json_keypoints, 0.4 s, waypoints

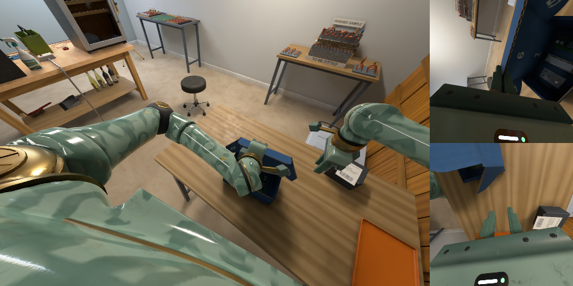R 490 -169 228, -1 0 -100, 100 -6 -1, 26. L 456 40 240, 88 -2 -48, -48 2 -88, 2. Base. Camera 104 35 663, 55 29 -78, 46 -89 0
{"right": {"points": [491.6, -168.6, 347.8, 466.9, -167.6, 228.1, 513.0, -170.4, 227.5]}, "left": {"points": [350.4, 42.2, 297.5, 450.4, 40.0, 230.3, 461.1, 39.6, 249.8]}, "base": [0.0, 0.0, 0.000]}

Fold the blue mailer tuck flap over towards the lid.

{"right": {"points": [491.7, -169.5, 347.5, 467.0, -168.1, 227.8, 513.2, -170.9, 227.2]}, "left": {"points": [324.1, 42.5, 258.9, 437.1, 38.7, 216.3, 443.9, 38.5, 243.8]}, "base": [-0.2, 0.2, 0.001]}
